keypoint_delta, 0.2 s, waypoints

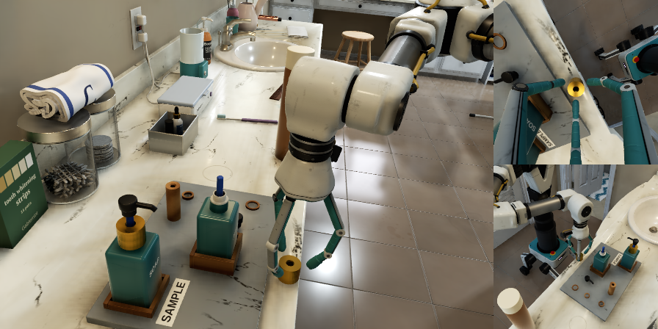R 104 459 463, 0 100 0, 36 0 -93, 51, tips 0 -32 199, 28 16 199, -28 16 199. Base. Camera 497, 4 52 85, 100 -7 0

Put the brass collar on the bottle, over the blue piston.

R500510499503501493497501509t500505500i496498500m504498500 B500500500
